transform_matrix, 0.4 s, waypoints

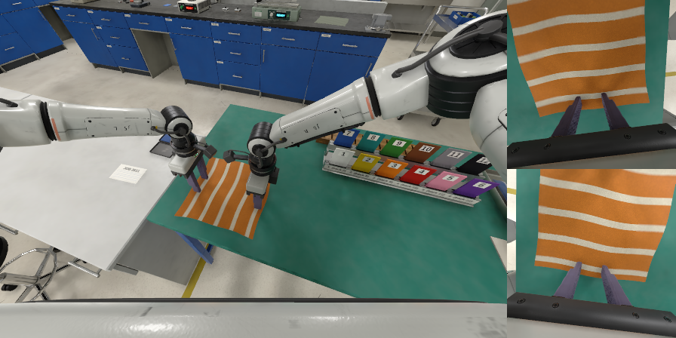R 431 -22 14, 0 0 -100, 96 -28 0, 46. L 494 187 13, 0 1 -100, -96 29 0, 46. Base. Head 0 52. Camera 144 0 538, 62 0 -79, 0 -100 0
right matrix: 0.283 0.959 -0.003 0.431 0.959 -0.283 -0.002 -0.022 -0.003 -0.002 -1.000 0.014; gripper: 0.046
left matrix: -0.288 -0.958 0.003 0.494 -0.958 0.288 0.005 0.187 -0.006 -0.001 -1.000 0.013; gripper: 0.046
base: 0.000 0.000 0.000
head: 0.000 0.908

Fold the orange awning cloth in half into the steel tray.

right matrix: 0.284 0.959 -0.004 0.432 0.959 -0.284 -0.001 -0.022 -0.002 -0.003 -1.000 0.012; gripper: 0.038
left matrix: -0.288 -0.958 0.000 0.494 -0.958 0.288 0.004 0.187 -0.004 0.001 -1.000 0.010; gripper: 0.038
base: 0.000 0.000 0.001
